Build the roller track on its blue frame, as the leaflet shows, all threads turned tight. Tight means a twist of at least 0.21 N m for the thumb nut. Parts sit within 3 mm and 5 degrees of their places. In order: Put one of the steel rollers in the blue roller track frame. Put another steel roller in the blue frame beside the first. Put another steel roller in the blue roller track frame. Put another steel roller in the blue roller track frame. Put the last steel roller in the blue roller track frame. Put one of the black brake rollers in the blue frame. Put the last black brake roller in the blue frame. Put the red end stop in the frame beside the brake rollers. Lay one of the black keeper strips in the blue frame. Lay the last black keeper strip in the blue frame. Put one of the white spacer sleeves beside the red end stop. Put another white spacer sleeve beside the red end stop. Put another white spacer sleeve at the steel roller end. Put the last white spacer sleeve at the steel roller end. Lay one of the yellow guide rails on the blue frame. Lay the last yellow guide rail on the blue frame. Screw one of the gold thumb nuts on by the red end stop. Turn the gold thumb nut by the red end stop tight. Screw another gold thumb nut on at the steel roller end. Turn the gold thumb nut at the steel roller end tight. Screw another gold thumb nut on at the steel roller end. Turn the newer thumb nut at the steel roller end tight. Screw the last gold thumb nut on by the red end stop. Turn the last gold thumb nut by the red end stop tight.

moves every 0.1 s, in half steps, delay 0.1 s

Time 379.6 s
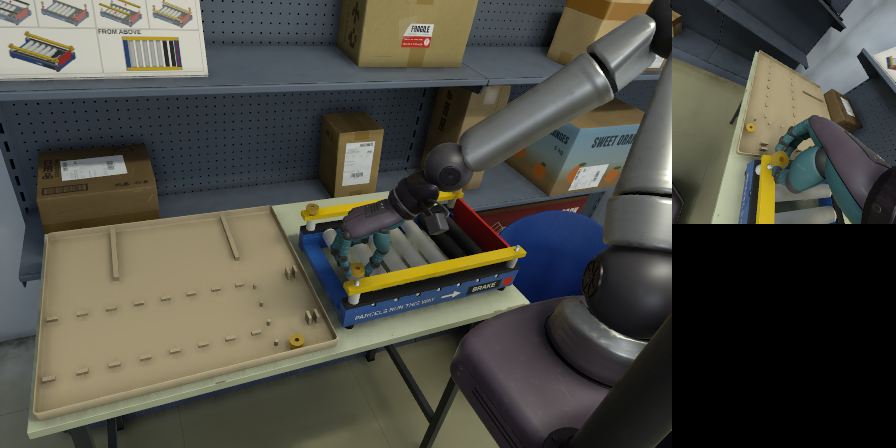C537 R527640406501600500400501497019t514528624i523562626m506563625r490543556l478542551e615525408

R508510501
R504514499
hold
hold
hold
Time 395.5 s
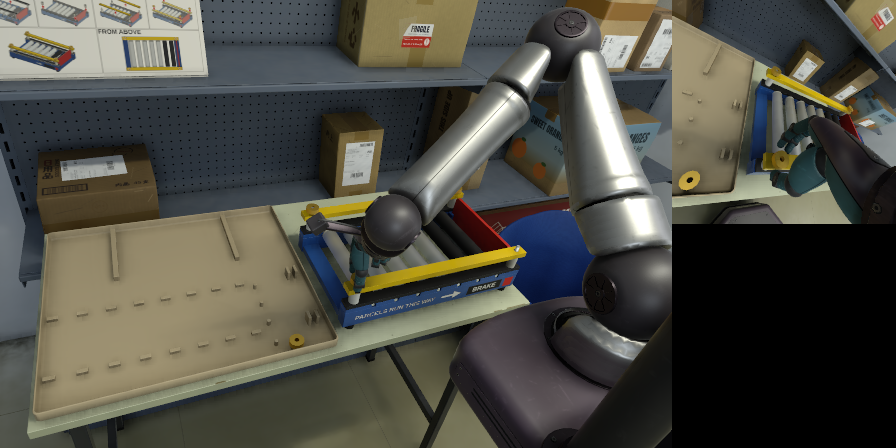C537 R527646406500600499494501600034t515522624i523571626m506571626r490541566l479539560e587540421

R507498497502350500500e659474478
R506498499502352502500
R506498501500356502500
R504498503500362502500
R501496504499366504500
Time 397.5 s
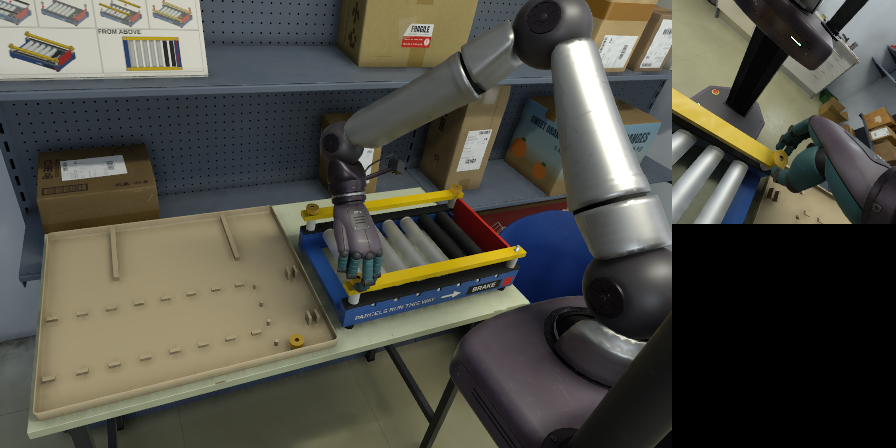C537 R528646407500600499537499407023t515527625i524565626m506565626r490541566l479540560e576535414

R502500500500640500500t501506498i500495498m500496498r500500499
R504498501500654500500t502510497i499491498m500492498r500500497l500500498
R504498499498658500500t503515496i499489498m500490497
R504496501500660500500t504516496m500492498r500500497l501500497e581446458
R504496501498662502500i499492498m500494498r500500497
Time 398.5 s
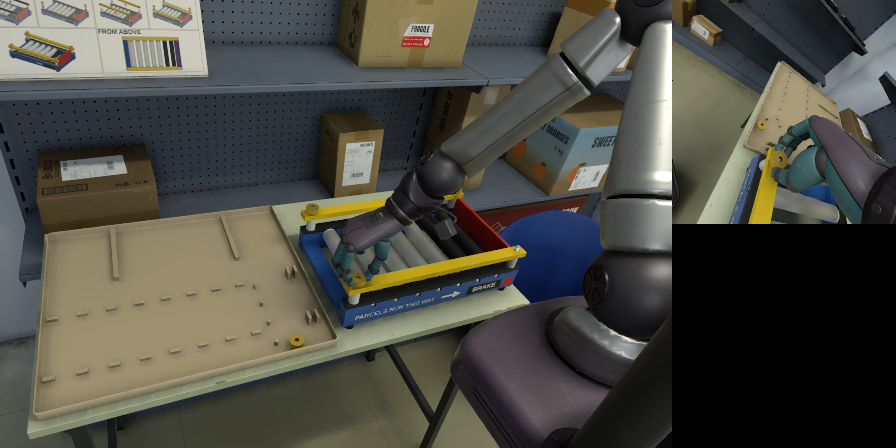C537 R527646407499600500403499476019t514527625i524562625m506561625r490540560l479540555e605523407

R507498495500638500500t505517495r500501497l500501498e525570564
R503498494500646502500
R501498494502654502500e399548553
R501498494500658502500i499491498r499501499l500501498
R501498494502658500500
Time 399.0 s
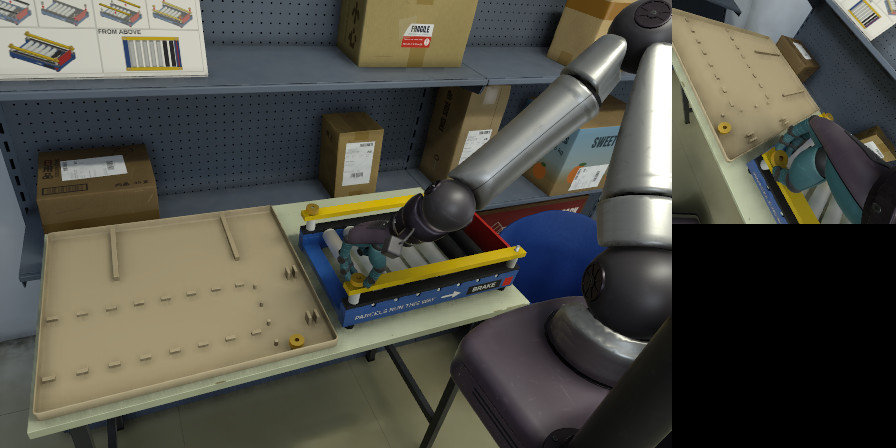C537 R528646407500600499427501569019t514529624i524563626m506562625r490541557l479541552e608534417

R501498494502658498500e342540513
R499498494502660498500t506516496r500502499
R499498496501660496500
R499498496500660498500e404550506
R499498496500660498500
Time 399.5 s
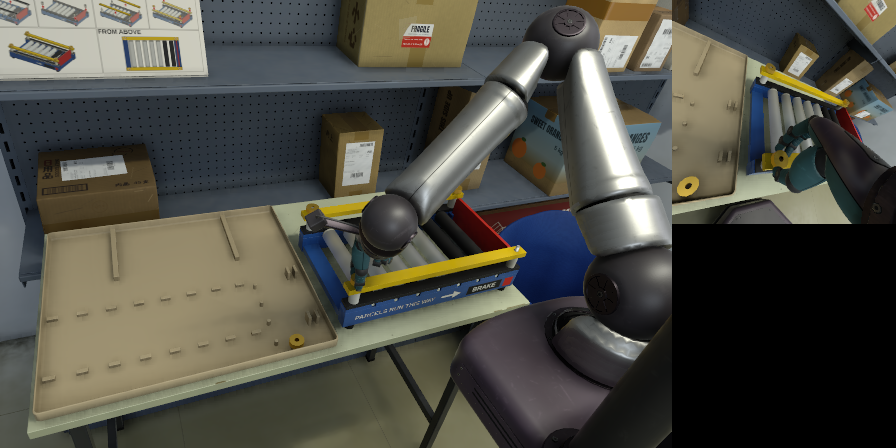C537 R528646407499600499522501598019t513528624i524563626m506562625r490543556l478541551e581541420

R498498498500660498500t508516495
R498498498500660498500
R498498500498660498500
R498498502498660498500e514538526
R499498504498660498500
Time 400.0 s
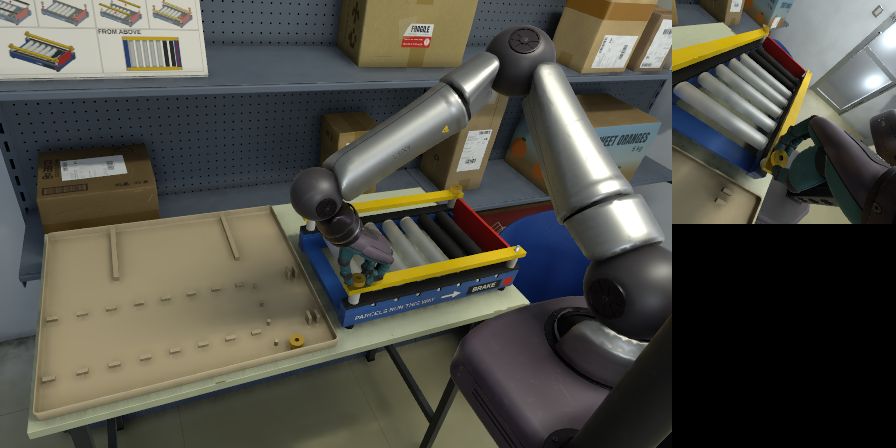C537 R528646406499600500595501531019t515529624i524564626m506563625r490543556l478541551e572549422

R499498504498660500500t505515496i498489496e559536537
R501498504500660500500
R503498505500660500500
R503498505498630498500
R503498505498586500500
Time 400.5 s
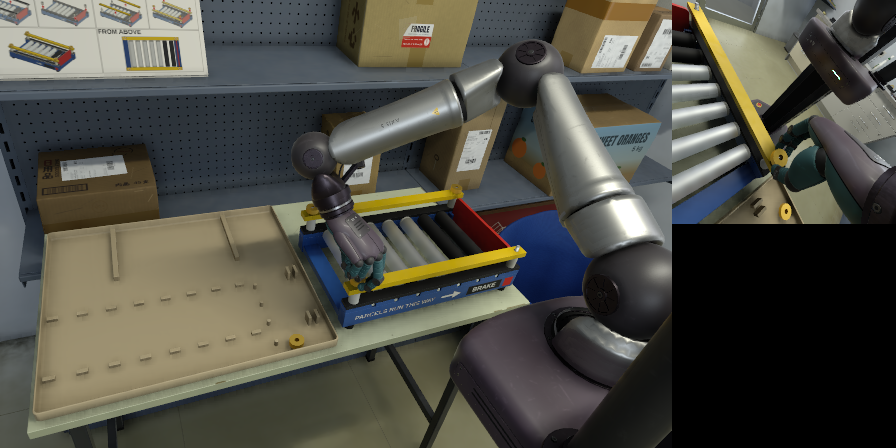C537 R527647406499600500575501434019t517530624i524565626m506563625r490543556l478541551e581554428

R504498503498544500500
R504498503t503514496
hold
hold
R502498498500500500500
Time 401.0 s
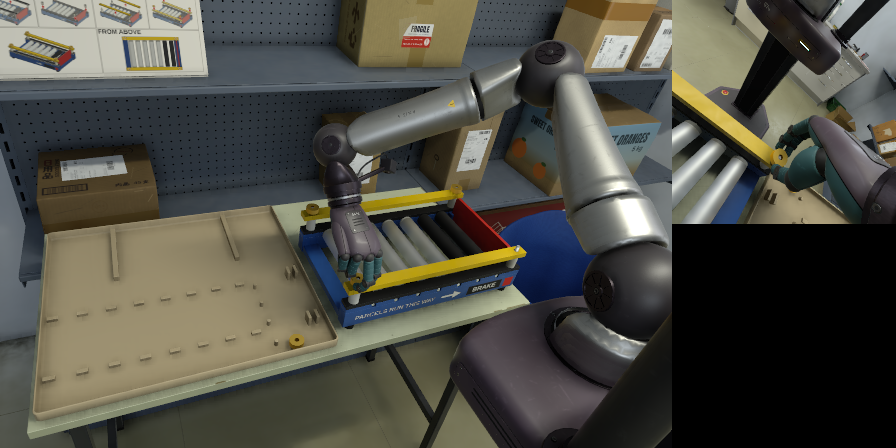C537 R527647406500600500547500411019t517530624i524565626m506563625r490543556l478541551e588554429

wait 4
R502498498500500500500
Rt501514496
hold
hold
R504498503t501509498i499492498m500496499
R503498505500494498500t500502500i500498500m500499500
R503498505500460498500t500498500i500502500m500502500
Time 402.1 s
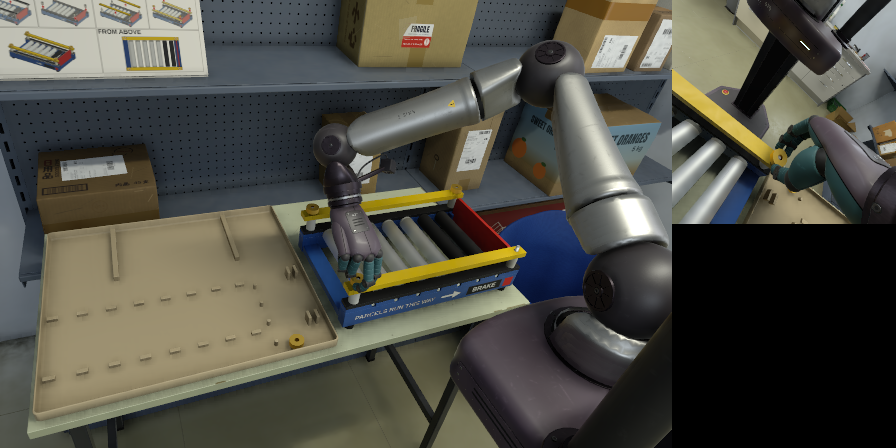C537 R527647406499600500547500412019t517530624i524565626m506562625r490543556l478541551e588554429

R504498503500416498500t500496500i500503500m500503500
R504498501500380498500t500493499i499506499m500507499r500499501l500500501
R502498498500362498500t499494500i499505499m500507499r500498504l500499503
R503496496502354500500m500506499r500499503l501497504
R501496494502350500500t499499500i500501500m500503500r500498506l501498505
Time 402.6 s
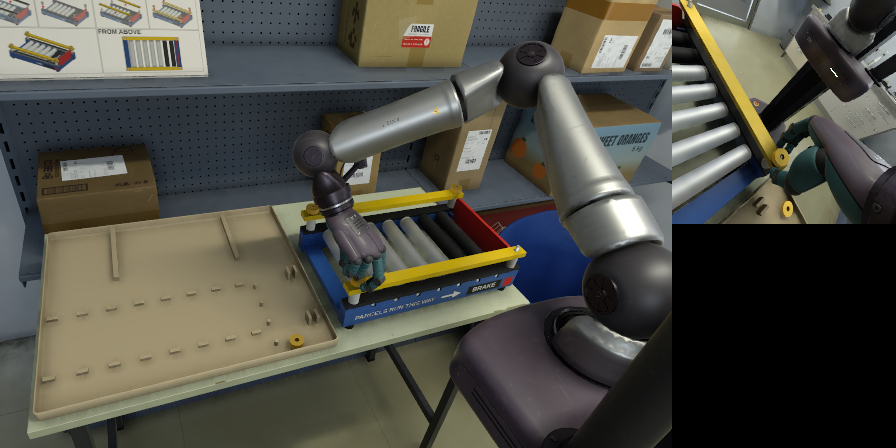C537 R527647407500600500585500447032t517524624i524571625m506570625r490542557l478541552e579555428

R503496494502350500500t499500500i500499500m500500501r500499504l500499503
R503498494502350498500r500500504l500500502e479476481
R503498496502350498500r500500502l500500502
R503498496502348498500m500499500r500500502
R503496496502348498500r500500502l501500502
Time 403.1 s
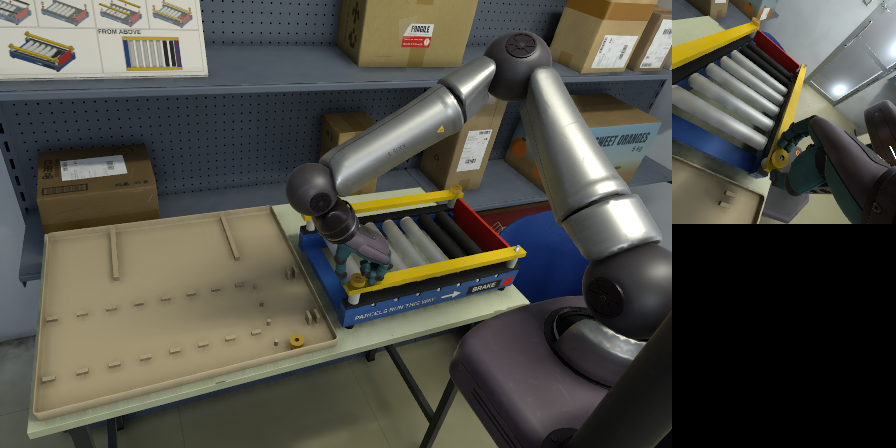C537 R527647406499600500591501541034t516522624i524572625m506572626r490541563l478539557e572551423

R505496497502350500500r500500502l501500502e556458492
R505496497500350500500
R505498497500350500500r500499501
R505498497502348500500e624462498
R505498497502348500500
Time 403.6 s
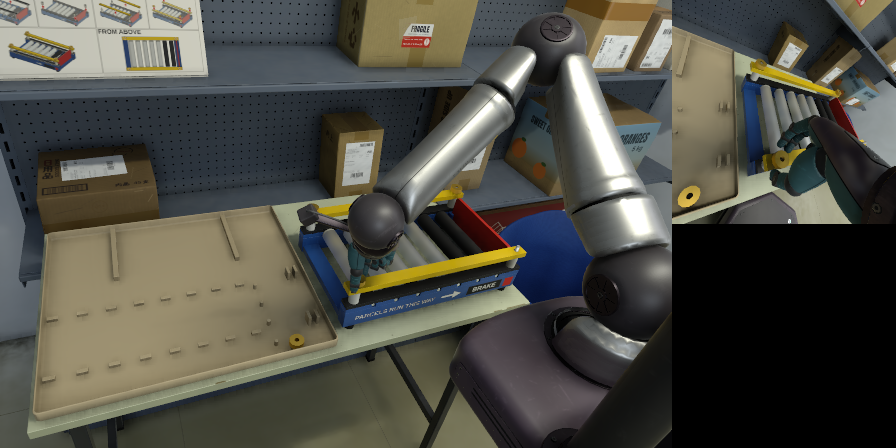C537 R527646406500600499524501597034t515522624i524572625m506571626r490541566l479539559e583542422

R507498497502348500500e658472487
R507496497502350500500
R506496499502352502500
R506498501500356502500
R506500501500362502500
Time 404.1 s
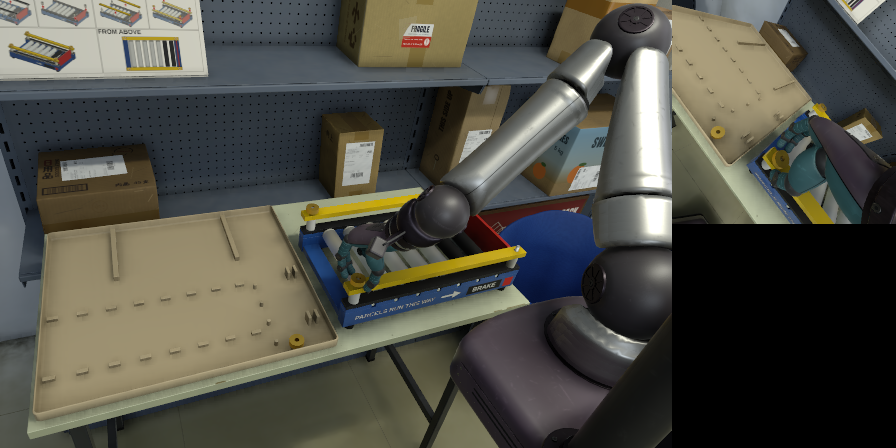C537 R528647406501600499425501566034t515522624i524572625m506571626r490540566l479539559e609536419

R503498505499368504500
R499494506499370506500
R499490506499364506500e393454456
R501492506500358502500e397486486
R505494505500352500500e407514512
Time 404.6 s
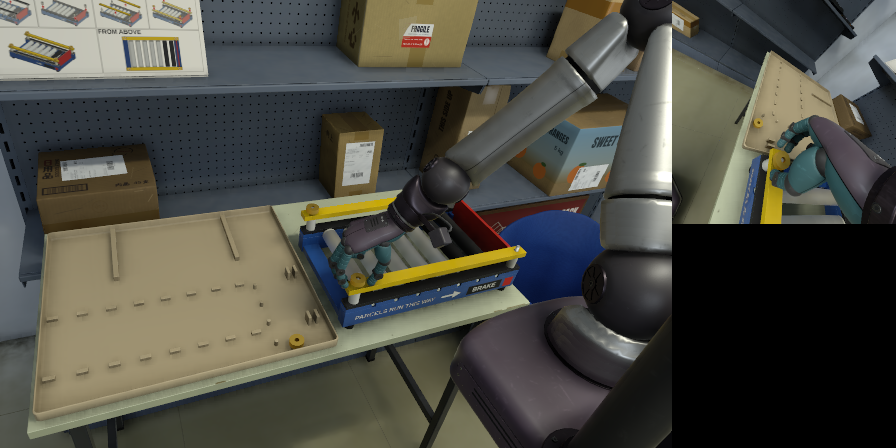C537 R528647406500600500400500490034t515522624i524572625m506571626r490540566l479539559e604523406

R505498505500350498500
R507500505501350496500
R505500505501350496500
R501500504501350496500
R499498504500360498500t500505500i500495500m500494500e414546519
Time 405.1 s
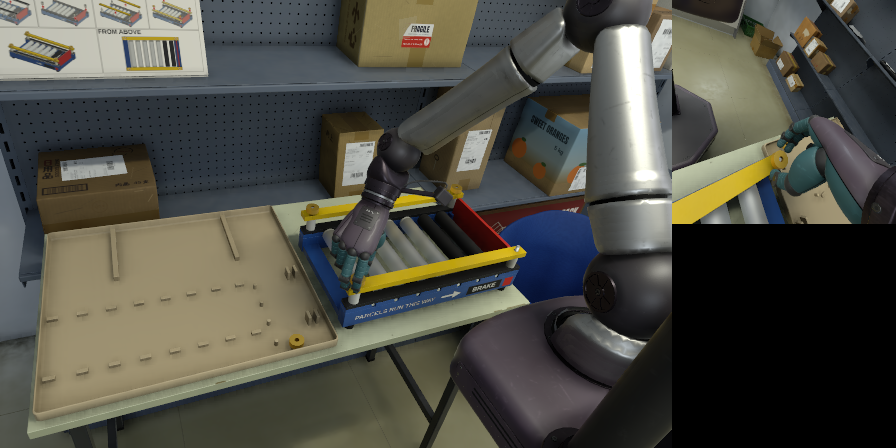C537 R528646406499600500462500408034t515522624i524572625m506571626r490540566l479539559e588528410

R498498502500382498500
R496498499500412498500i500495500m500494499
R498498500500444498500t499504500i500495500m500499499
R500500500500490500500t499504500i500495500
R502498500500550500500i500497500
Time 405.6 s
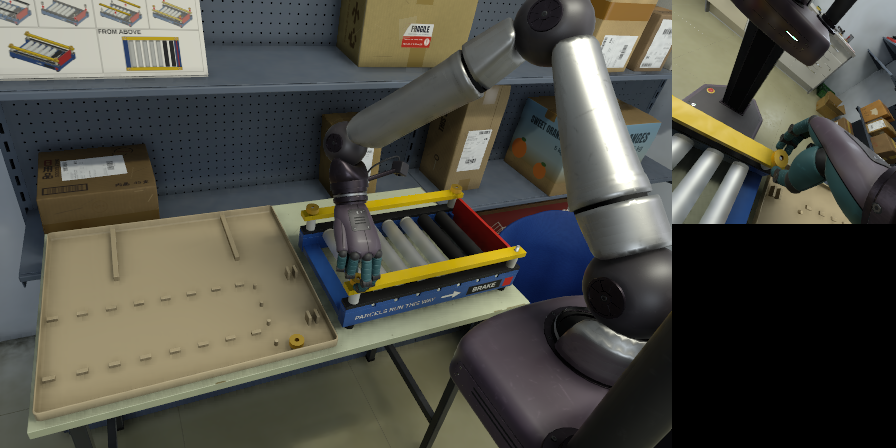C537 R528646407500600500535500406024t515527624i524566625m506566625r490540566l479539559e575534413

R504498499500604500500t500503499m500497499
R504498499500636500500t501508497i499495498m500494498r500500497l500500498
R502498498500650502500t502513496i498493498m500492498e582454478
R502498500500656502500r500500497l501500497
R502498500500658502500i499494498r500500497l501501497
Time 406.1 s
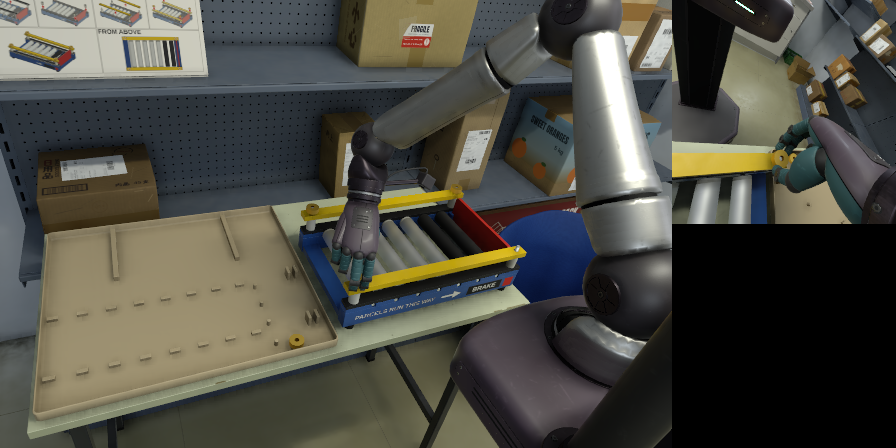C537 R528647407500600500479500402020t515529624i524564625m506565625r490540564l479539558e584530412

R502498500498658502500t501514496r500500497
R502498500500652502500r500500497l500500498
R504498499500644500500t501514496r500500497l500500498
R505500497500634498500
R507500497498630498500i499496499r500501497l500501498e614560552
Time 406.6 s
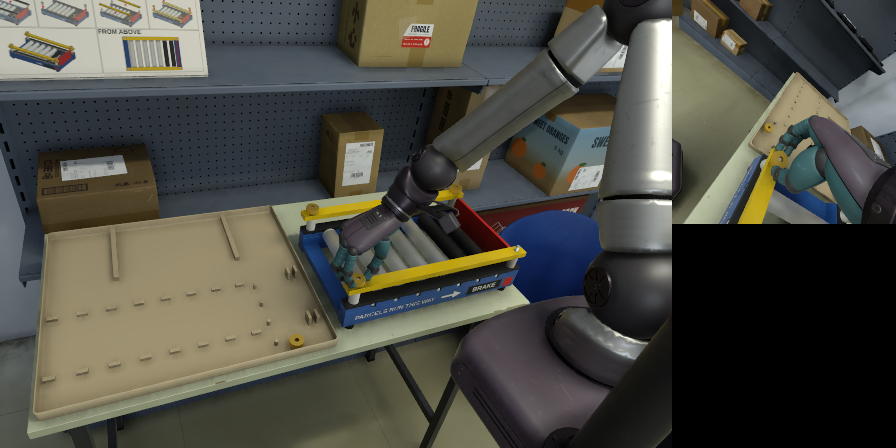C537 R527646406499600500405499467020t516528624i524563625m507564625r490540560l479539554e600522406

R507498497498628498500e578568558
R504496499500634500500e524564558
R500496498502642502500t503512497i499494499m499492498r499501499l500501499
R498498498504650503500
R498498498504654503500e361540538
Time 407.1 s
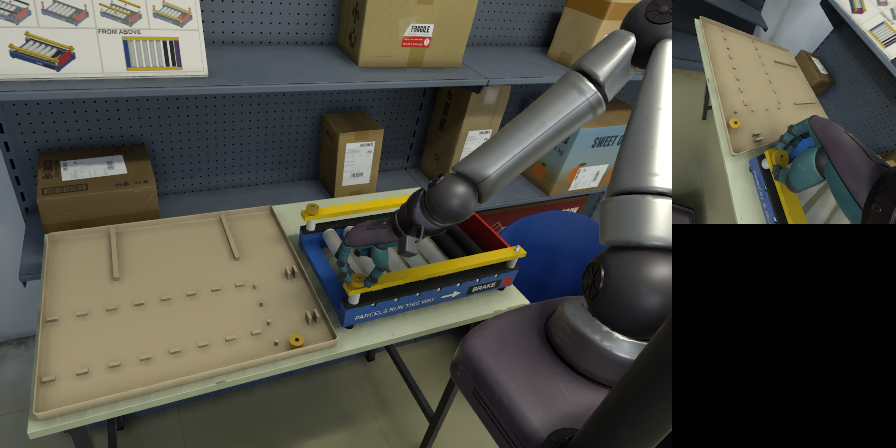C537 R528647406501600498415502552020t515530624i524564625m506566625r490541557l479541552e611532415

R499498496502654500500i498493498r500501499l500501499
R499498496502656498500
R499498496502656498500e357546509
R499498496501656496500t501514496i499494498m500495498r500501499
R499498496500656498500
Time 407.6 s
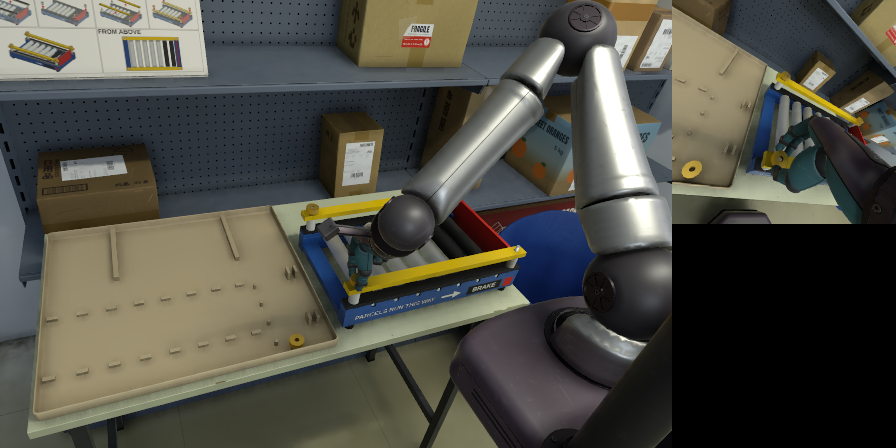C537 R528647407499600499490501600020t516529624i523563625m506564625r490542556l478542551e586539420

R498500498500656498500
R498500498500656498500e448550512
R498498498498656498500
R498498500498656498500
R498498500498656500500
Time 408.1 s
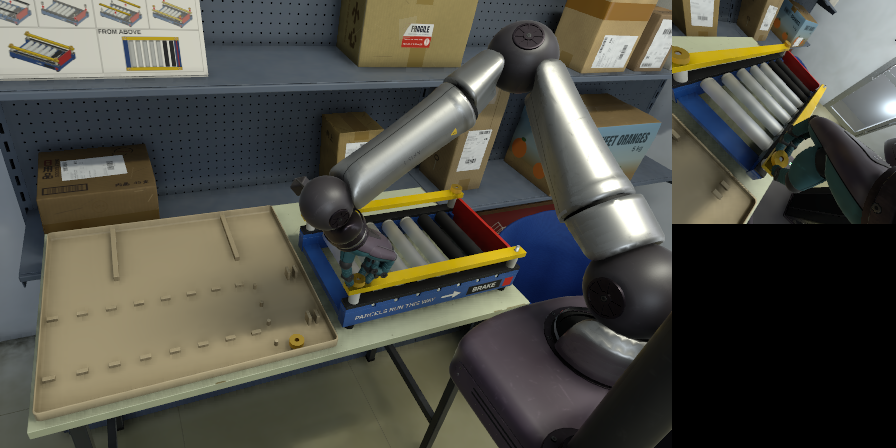C537 R528647407499600500586501551020t515529624i523563625m506564625r490543556l478542551e572548421

R498500500500656500500e530534529
R500498502500656500500e555534535
R500500502500656500500
R502498502498656500500
R502498502498632500500t501512497m500493497
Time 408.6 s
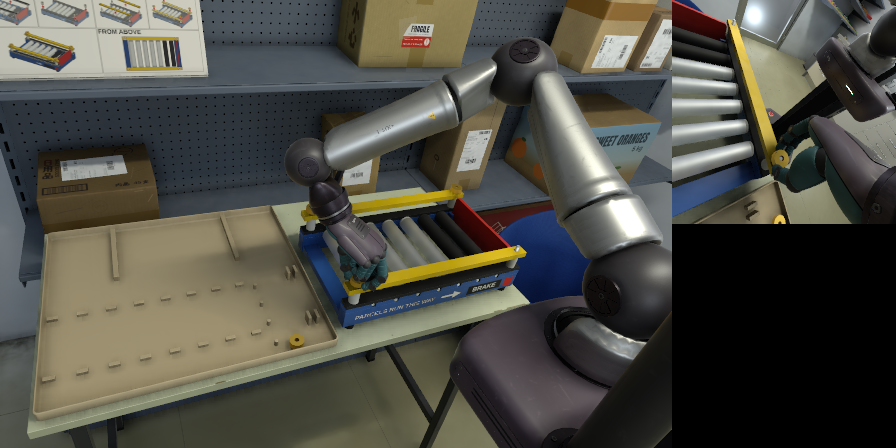C537 R527647407500600500588500452020t515530624i524564625m506565625r490543556l478542551e578554427

R500498502498590500500
hold
hold
hold
hold
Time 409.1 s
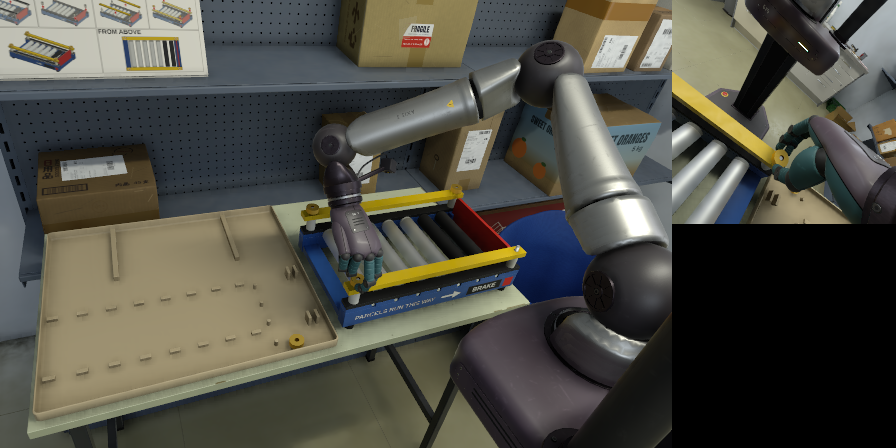C537 R527647407501600499546499411020t515530624i524564625m506566625r490543556l478542551e588554429

hold
R500498500502496502500t500506499i499496499m500496499
R500498500502488502500t500499500i500499500m500499500
R500498498502452502500t500498500i500502500m500502500
R500500498502410502500t500496500i500504500m500504500
R501500496502372502500t500494500i500506500m500506500r500499502l500499501
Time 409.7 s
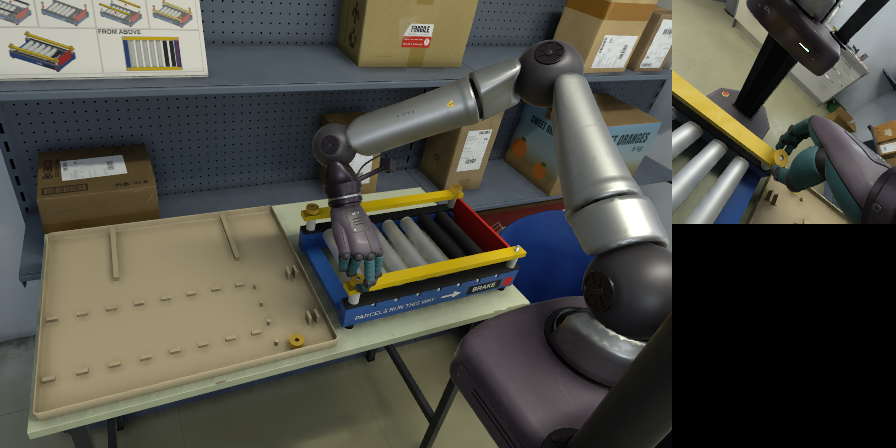C537 R527647407500600499550499413022t515529624i524566626m506567626r490543556l478542551e587554429

R501500496500354500500t500494500i500505500m500504500r500498506l501497503
R501498496500346500500t500496500i500503500r500499504l500498504
R501498496502344500500r500498504l501498506e447488478
R501498496502344500500r500499505
R503498496502344500500i500499500l501500504
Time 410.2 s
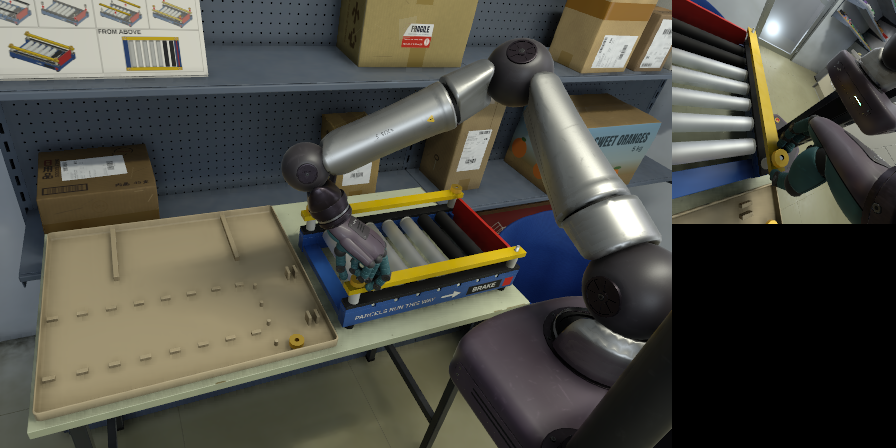C537 R527647407499600499599501485034t515523624i524572626m506572626r490541560l478539555e574553425

R503496496502344498500r500501503
R503496496502344498500r500500502l500500502e519462485
R503496496502344500500
R505498497502346500500r500500501
R505498497502344500500e585456497
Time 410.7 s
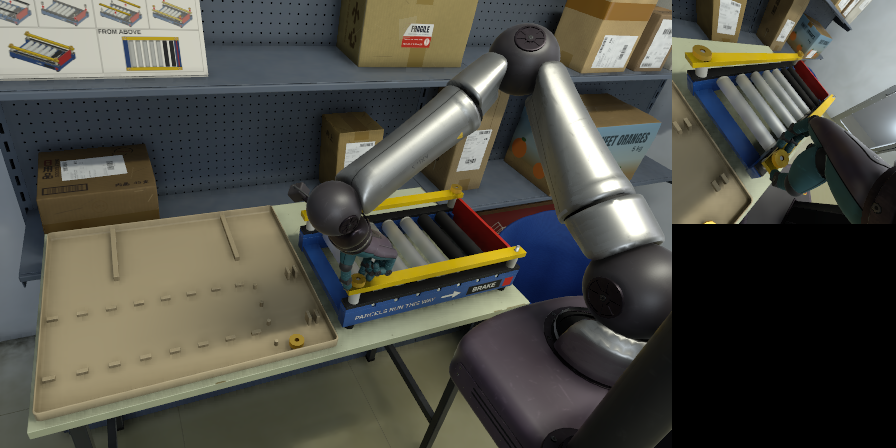C537 R527647406500600499563501577034t515522624i524571626m506572626r490540566l479539560e575547422

R505498497502344500500
R505498497502344500500e634464498
R505498497502344500500
R507496497502344500500e664472482
R507496497502346502500
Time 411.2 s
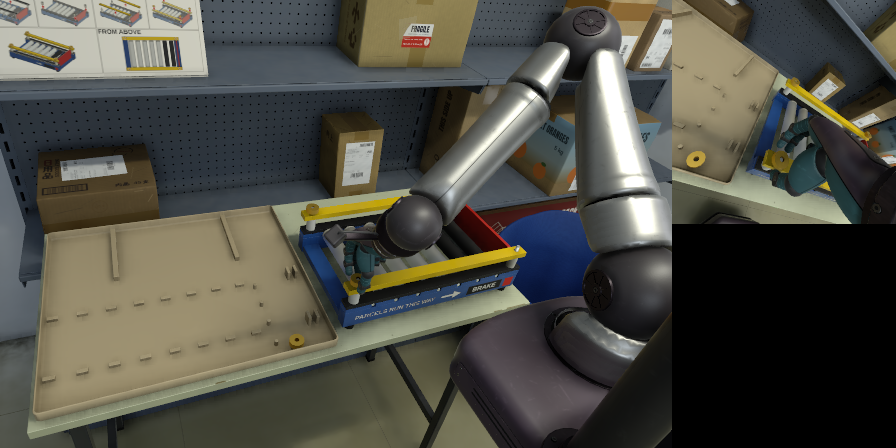C537 R527647406500600499466501594034t515522624i524571626m506572626r490540566l478539560e595539421

R508496499502350502500
R506498501500356502500
R504498503500362502500
R499496504499366504500
R499492506499366504500
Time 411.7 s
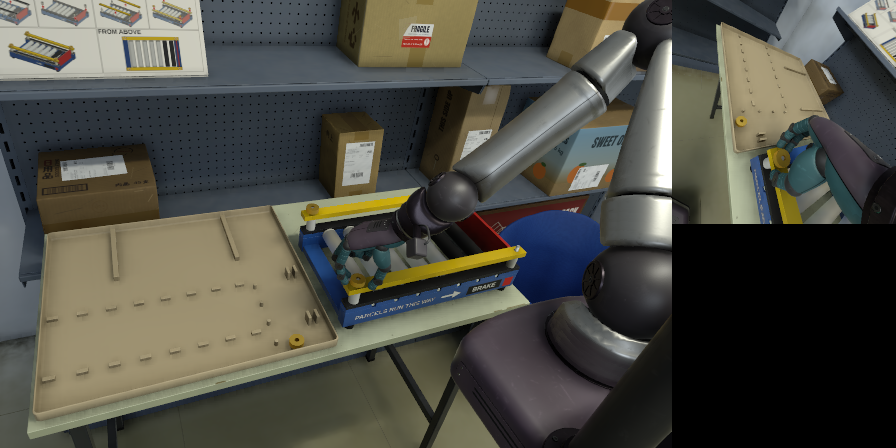C537 R528647406502600500403502524034t515522624i524571626m506572626r490540566l478539560e612529412

R501492506497362504500
R505494507498354500500
R507498505498350498500e415530528
R507500505500356498500e420540534
R505500505500376498500
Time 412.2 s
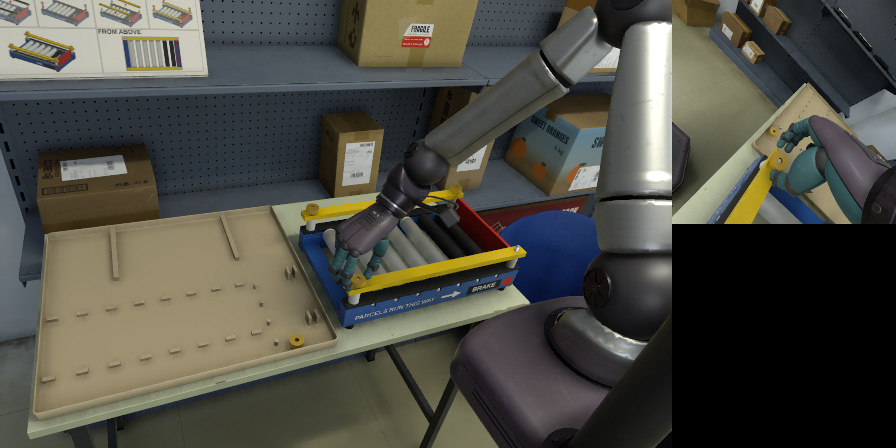C537 R527646406499600500417499444034t515522624i524571626m506572626r490540566l478539560e596524408

R503500505500406498500t500505500i500494500m500494500
R501500504500440498500
R502498502i500494500m500494500
Rt500504500i500494500m500494500
R502498500500498500500t500504500i500498499m500499499
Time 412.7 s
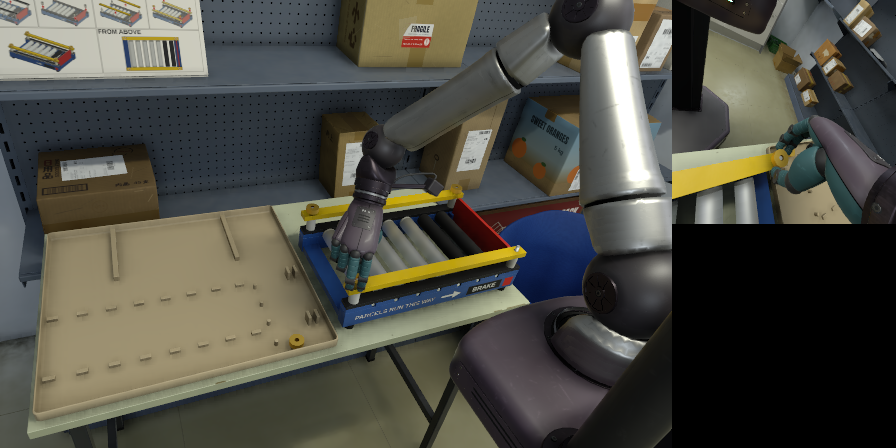C537 R528647407500600500473500404025t515526624i524566626m506567626r490540566l478539560e586530412

R502498500500502500500m500500499
R502500500500504500500t500504499i499495498m500496498
Rt501517495i498487497m500488496r500500498l501500498
Rt503529488i497480494m499481493r500500497l501500497
Rt504535484i496479492m499480491
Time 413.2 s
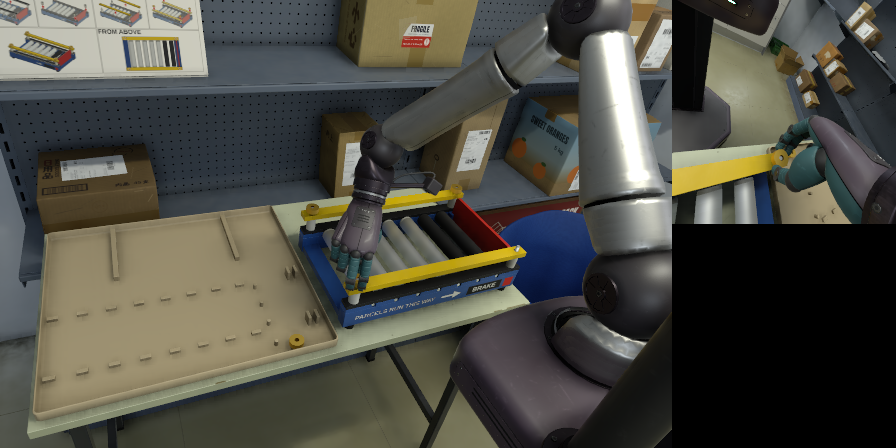C537 R528647407500600500475500403020t515530624i524564625m506565625r490540566l479539560e586530413

Ri496480492r500500497l501500497
Ri496480492m500481491r500500497
Rl501500497
R500498500500518500500r500500497
R502498500500560500500
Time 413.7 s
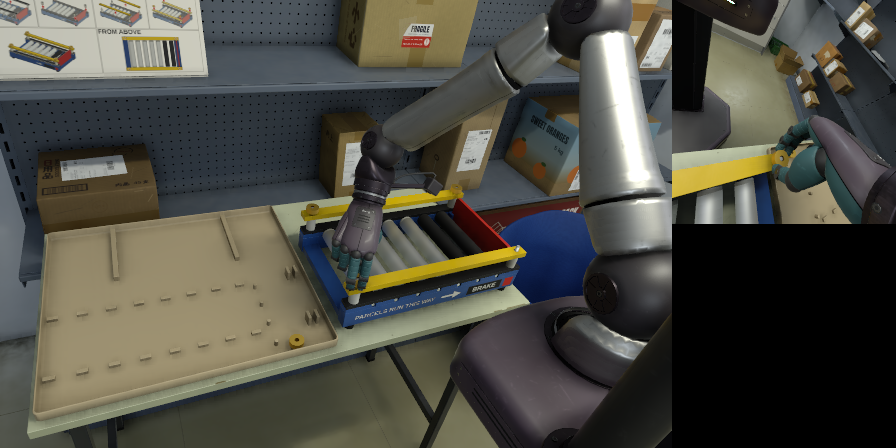C537 R528647407500600499474500403018t516531624i523563626m506564625r490540561l480539555e586530413

R502498500500604500500r500501497l500500498
R502496500502636500500
R500496500502652502500e575456459
R500496500500656502500t503535484r499501499l500501499
R502498500500646500500
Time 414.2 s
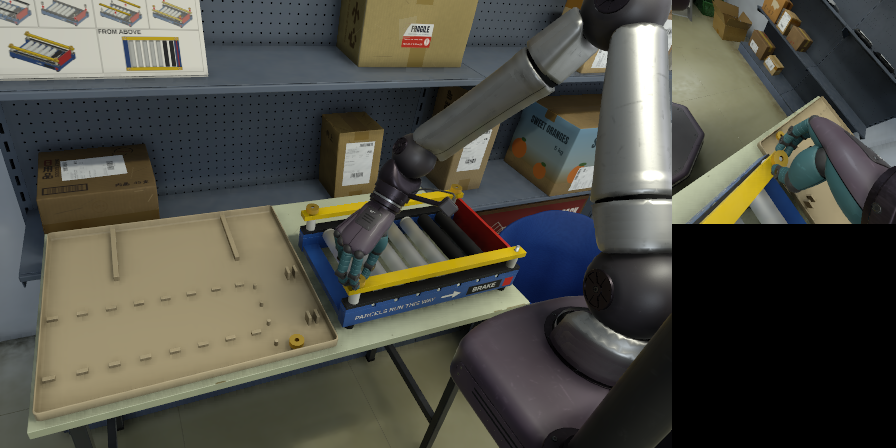C537 R528647406500600500423500436018t517530624i523562625m506563625r491541558l479539552e595525408

R506498501500618498500t501537483i498482493m499484493r499501499
R506498499500588498500
R506498499500568498500m499484492r500501499l500501499
R504498499500558500500
R504498501500554500500m499481491r500501499e554560547
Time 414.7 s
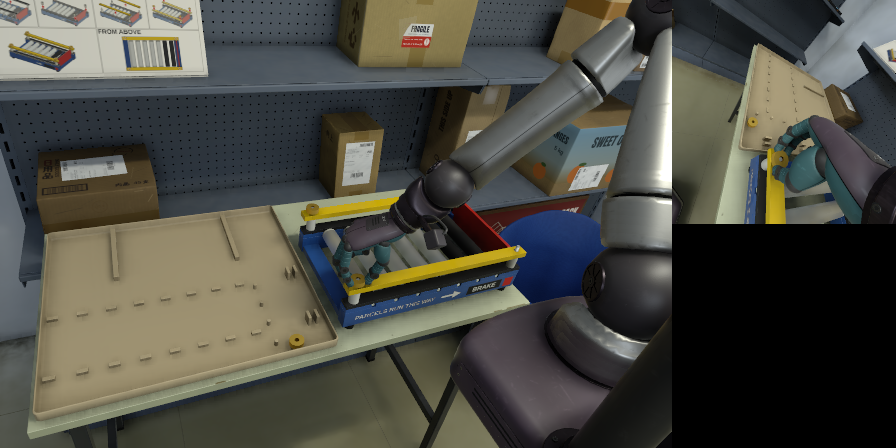C537 R528647406500600500400500507017t514530624i525561625m507564626r490542557l479540552e611526410

R502498500500554500500
R502498500500554500500t507530488i496486495m498482492r500501499l500501500
R502496500502554500500t508528488i496487495m498483492
R502496500502558500500t508529488e485536530
R502496498502562500500t507525491i496487496m500486494
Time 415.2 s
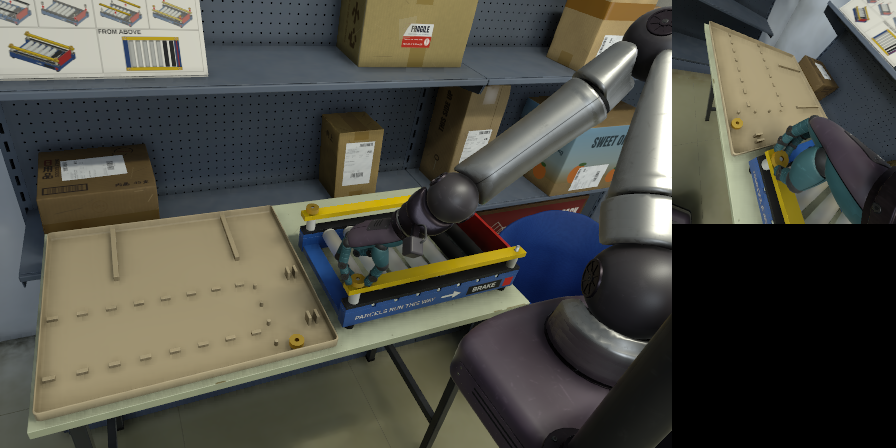C537 R528647406500600499409500542017t513530624i526561625m506564626r490543556l478542551e617537418

R500498498500566500500
R500498498500566500500
R501498496500568500500e429514518
R501498496500568500500t505528489i496485494
R501498496500568498500t505531487i496483494m499484493
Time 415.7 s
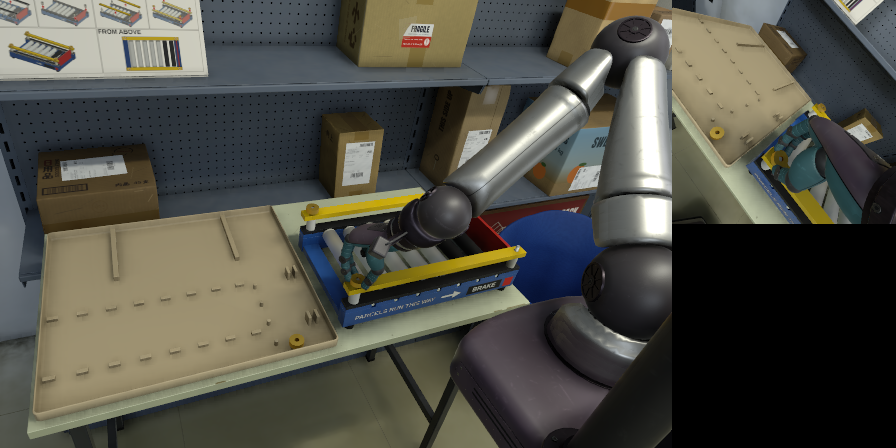C537 R528647406500600499435500576018t515530624i525562626m506564626r490543556l478542551e609541423

R501498496500566498500t506534485i496482493m499482492e420514510
R501498496500566498500t506536483i496481492m499481491
R500498498500568500500
R500498498500568500500
R500498498500568500500e433518502
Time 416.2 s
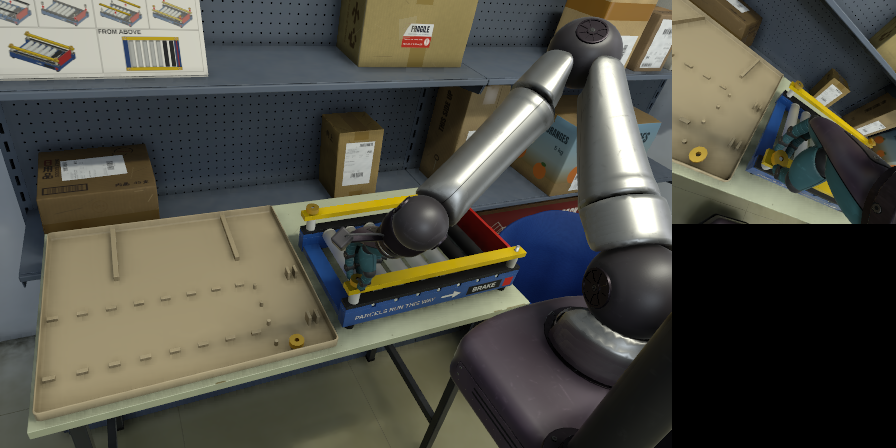C537 R528647406500600499470500595017t515530624i525562626m505563625r490543556l478542551e594544425

R500498498500568498500
R500498498500568498500
R500498498500568498500
R500498498500570500500e455524501
R500498498498580500500
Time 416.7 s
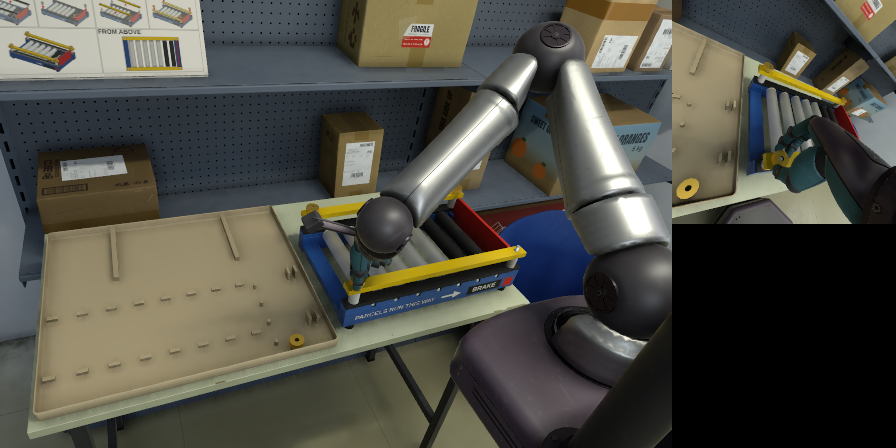C537 R528647406500600500519500598017t515531624i524562626m504563625r490543556l478542551e582547425

R500498498498590500500
R500498498498598500500
R500498498500600500500
R500498498500602500500e473508494
R500498498500592500500
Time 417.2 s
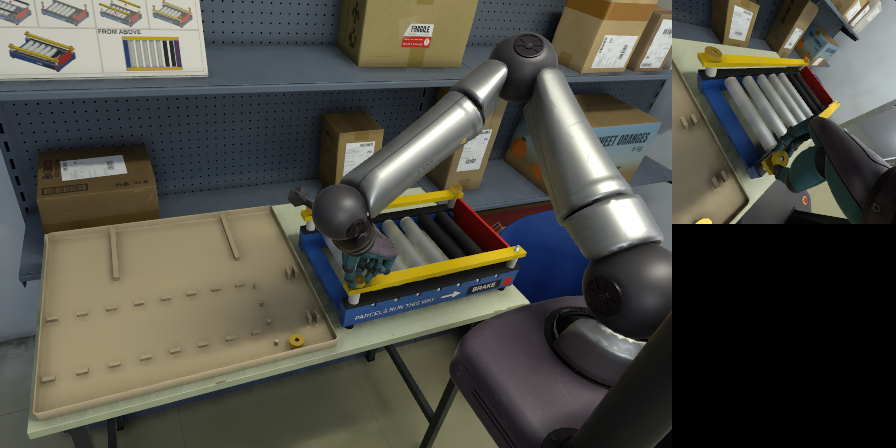C537 R527647406500600500570500572016t514531624i524562626m504563625r490543556l478542551e575552425

R500498498498572500500e487496494
R500498498498550500500
R500498498498534502500t509534484i496479492
R500498498500526502500
R500498498500524502500
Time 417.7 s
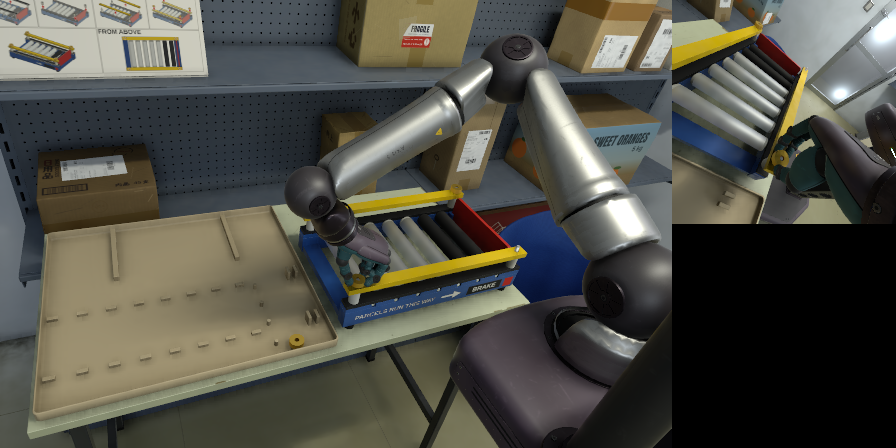C537 R527647407501600500594499533016t513531623i525562626m504563625r490543556l478542551e572552424

R500498500500522502500
R500498500500522502500
R500498500498522502500t510534484i493479491
R500498500500522502500
R500498500498524502500
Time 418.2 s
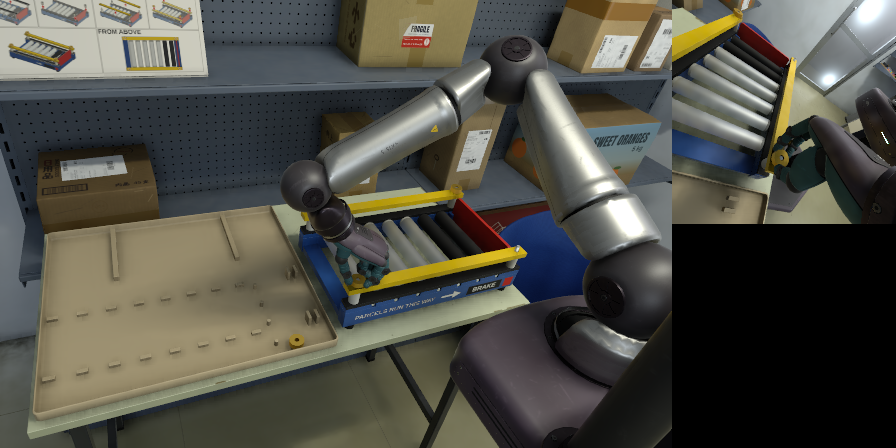C537 R527647406500600500598499520015t512532623i527561626m504563625r490543556l478542551e572553424

R500498498500524502500
R500498498500528502500
R502498498500494500500
hold
R502498498500482500500
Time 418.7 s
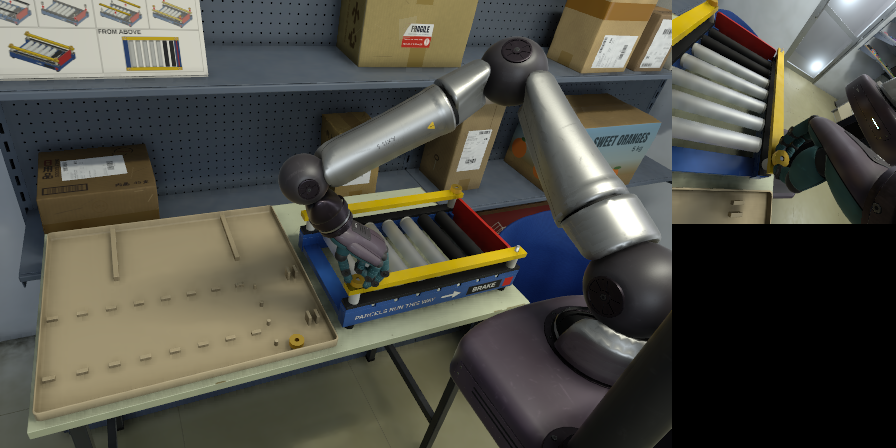C537 R527647407501600500600499504017t514531623i523563626m504563625r490543556l478542551e572553425

hold
Rm502483492
R500498500500506502500
R500498500499522504500
R500498502497538504500
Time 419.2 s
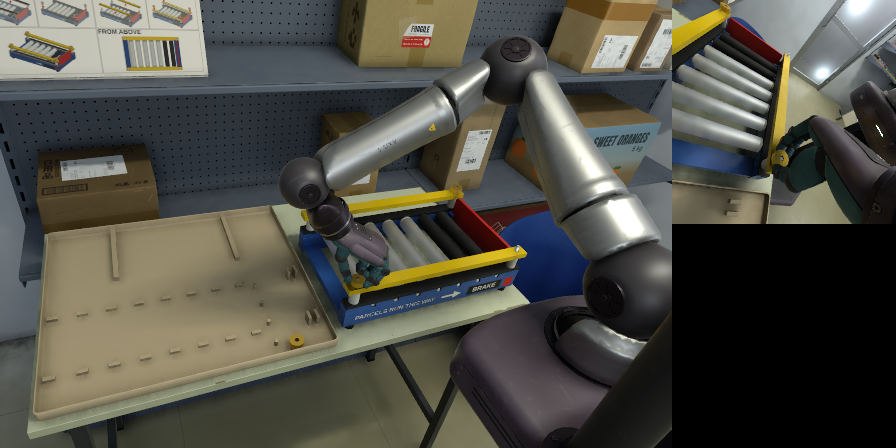C537 R527647406501600500599499511017t516531624i522564626m505562625r490543556l478542551e572553424

R500498502499546504500
R500498502500550502500
R500498500500552502500
R500498502500554502500
R499498504500554502500
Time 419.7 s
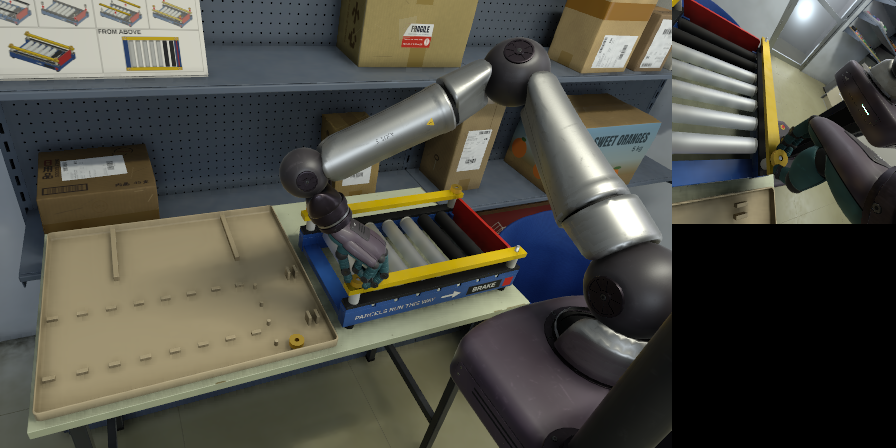C537 R527647406500600500599500484018t513531624i521564626m507563626r490543556l478542551e574554425

R499498504500554502500
R500498502500552502500
R500498502500552502500e530508513
R502498502500552502500
R502498502500554502500t515534484
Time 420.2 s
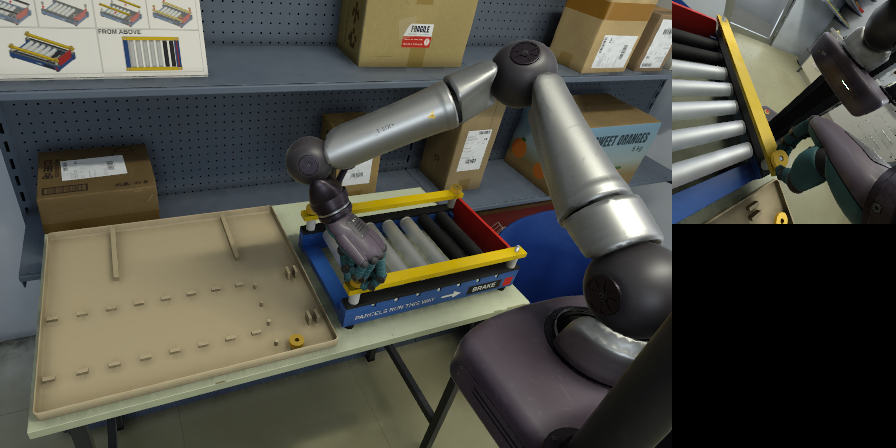C537 R527647407500600500588499452017t510531623i521564626m508563626r490543556l478542551e578555427

R501498504500554502500
R499498504500546502500
R499496504500532502500
Rt518534484m497481491
hold
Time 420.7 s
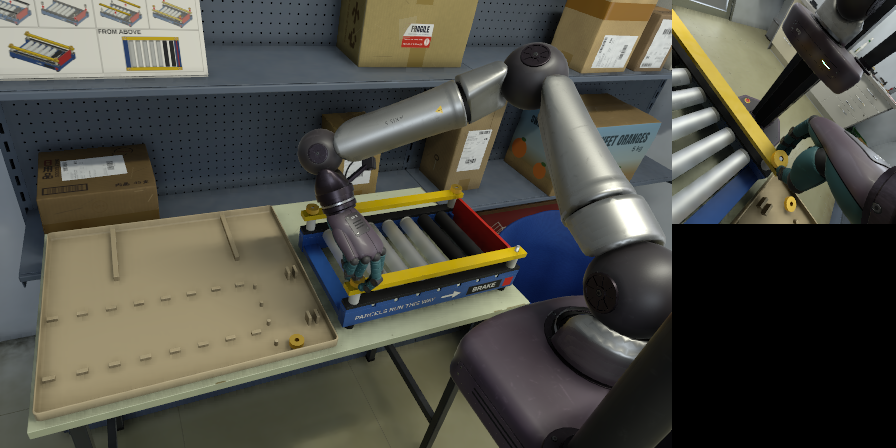C537 R528647407501600499569499428017t508532623i521563626m508564626r490543556l478542551e583555429

hold
Rt519534483i499476490m499482491
hold
R502498500500500500500
Ri495475489m501487494
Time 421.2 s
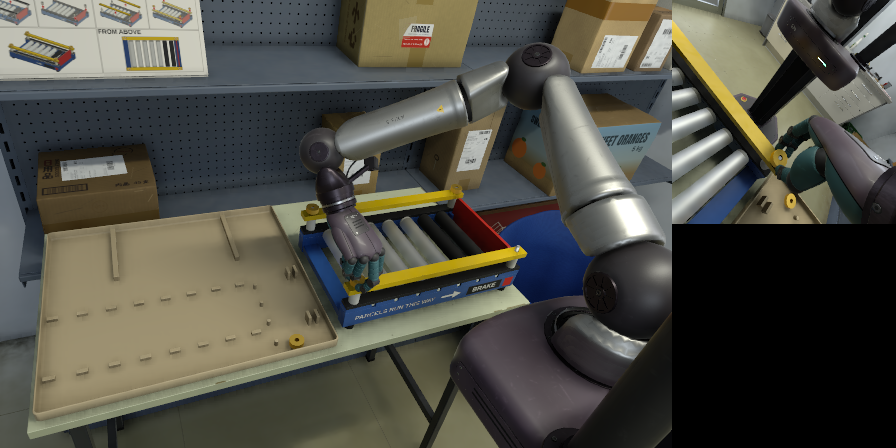C537 R527647406500600499567499426015t512532623i525563626m505560625r490543556l478542551e583555429

R508498503
Rt515534483i491475489m500491496
Ri486476489
Rt508518493i490485494m500496498
R511498508504498501500t500501500i501499500m501501500
